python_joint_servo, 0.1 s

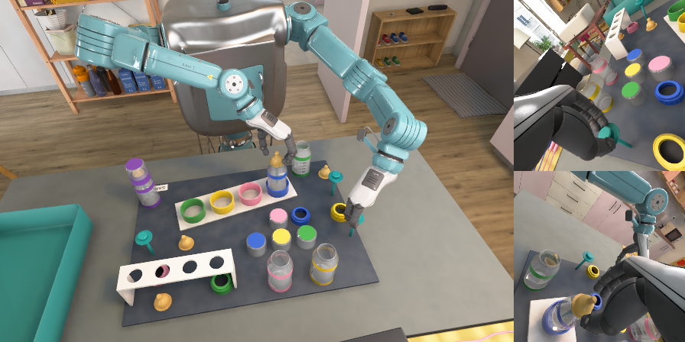R joints 130 16 -118 108 82 -36 51, 480 40 163, 0 0 -100, 64 77 0, 42, tips 15 19 124, 21 76 126, 4 75 125. L joints 82 22 -50 50 78 -72 -38, 684 177 108, 0 0 -100, -58 81 0, 22, tips 15 -27 124, 21 -63 126, 4 -65 126. Torso joints 238. Base. Camera 1061 -136 734, -68 14 -72, 25 97 -5
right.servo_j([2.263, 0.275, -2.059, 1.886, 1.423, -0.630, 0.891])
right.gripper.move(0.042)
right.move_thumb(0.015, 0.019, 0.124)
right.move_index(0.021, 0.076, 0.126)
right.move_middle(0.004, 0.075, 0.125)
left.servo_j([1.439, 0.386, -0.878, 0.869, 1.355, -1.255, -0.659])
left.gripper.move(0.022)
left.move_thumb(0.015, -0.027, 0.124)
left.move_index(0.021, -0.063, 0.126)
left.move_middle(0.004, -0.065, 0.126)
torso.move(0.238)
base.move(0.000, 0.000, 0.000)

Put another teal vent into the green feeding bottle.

right.servo_j([2.303, 0.345, -2.021, 1.883, 1.549, -0.672, 0.759])
right.move_thumb(0.015, 0.018, 0.124)
right.move_index(0.021, 0.075, 0.126)
left.servo_j([1.458, 0.413, -0.870, 0.943, 1.357, -1.302, -0.608])
left.gripper.move(0.006)
left.move_thumb(0.016, -0.037, 0.122)
left.move_index(0.021, -0.057, 0.124)
left.move_middle(0.004, -0.061, 0.124)
